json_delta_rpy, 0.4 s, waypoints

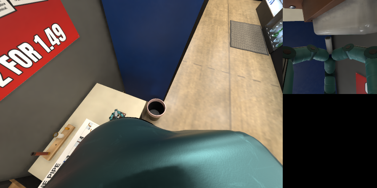R 429 46 91, 92 -21 -32, 36 75 56, 4, tips 0 -11 137, 11 6 137, -6 3 136. Base. Camera 92 -25 856, 46 -19 -87, -38 -93 0

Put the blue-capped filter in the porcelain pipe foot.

{"arm": {"position": {"x": -5.6, "y": 1.1, "z": -11.2}, "rotation": {"roll": -0.1, "pitch": -0.4, "yaw": 0.1}, "grip": 0.00, "thumb": {"thumb_x": 0.0, "thumb_y": 3.1, "thumb_z": -2.3}, "index": {"index_x": -5.9, "index_y": -3.9, "index_z": -4.2}, "middle": {"middle_x": 0.9, "middle_y": 0.1, "middle_z": -0.9}}}
